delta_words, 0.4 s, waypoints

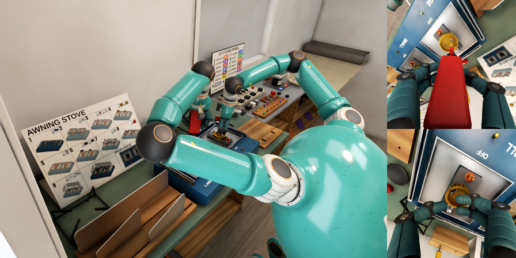R 161 635 970, -8 99 13, -14 12 -98, 13, tips 0 -16 130, 12 15 130, -12 14 131. L 26 503 798, -7 96 27, -99 -4 -11, 35, tips 0 25 144, 12 -28 146, -12 -28 146. Base. Camera 752, 3 55 83, 100 -5 0

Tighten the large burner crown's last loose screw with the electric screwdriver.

R right 0 open 1t500501500i500500500m500500500 L left 3 down 6 near 6 tipaway 1 tipright 2 close 15t500465483i500531489m500530489 B500500500
